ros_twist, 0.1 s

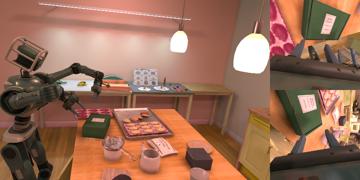R 421 -115 173, 75 -11 -65, 64 -9 76, 60. L 501 77 185, -6 -42 -91, -15 -89 42, 60. Base. Camera 618 -1437 730, 12 95 -28, 99 -10 8

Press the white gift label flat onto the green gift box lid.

right_twist: {linear: {x: 0.000, y: 0.000, z: 0.000}, angular: {x: 0.00, y: 0.00, z: 0.00}}
right_gripper: {position: 0.060}
left_twist: {linear: {x: 0.006, y: 0.010, z: 0.002}, angular: {x: 0.00, y: 0.00, z: 0.00}}
left_gripper: {position: 0.060}
cmd_vel: {linear: {x: 0.000, y: 0.000}, angular: {z: 0.00}}
